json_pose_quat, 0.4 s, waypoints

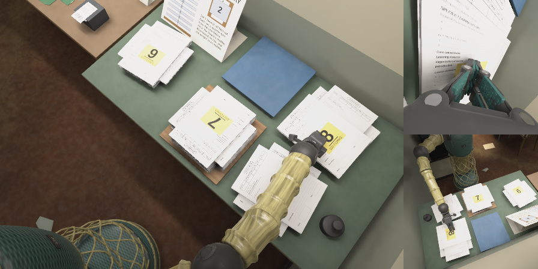R 1109 -435 90, 72 -4 -69, 69 -3 72, 0. Base. Camera 568 -406 1160, 22 28 -93, 67 -74 -7
{"arm": {"position": [1.109, -0.435, 0.090], "rotation": [0.284, 0.667, 0.634, 0.269], "gripper": 0.000}, "base": [0.000, 0.000, 0.000]}

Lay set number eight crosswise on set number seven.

{"arm": {"position": [1.088, -0.432, 0.104], "rotation": [0.289, 0.665, 0.633, 0.273], "gripper": 0.020}}
